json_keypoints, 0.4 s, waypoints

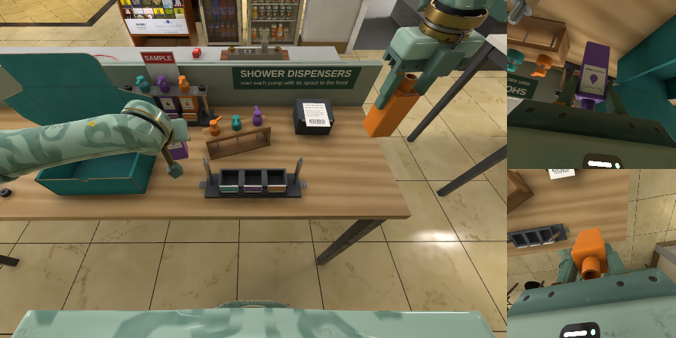R 483 -273 1093, 1 0 -100, 8 -100 0, 47. L 530 216 944, 63 15 -76, -23 97 0, 47. Base. Head 0 55. Camera 143 0 1351, 57 0 -82, 0 -100 0
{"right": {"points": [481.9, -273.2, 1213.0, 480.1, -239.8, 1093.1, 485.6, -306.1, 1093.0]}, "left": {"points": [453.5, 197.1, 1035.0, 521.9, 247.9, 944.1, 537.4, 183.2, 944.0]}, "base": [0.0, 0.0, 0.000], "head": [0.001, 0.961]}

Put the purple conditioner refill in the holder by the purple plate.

{"right": {"points": [481.5, -273.5, 1213.8, 480.2, -244.9, 1093.9, 484.9, -301.5, 1093.8]}, "left": {"points": [413.0, 99.2, 1159.1, 488.9, 137.6, 1069.8, 495.9, 81.3, 1069.6]}}
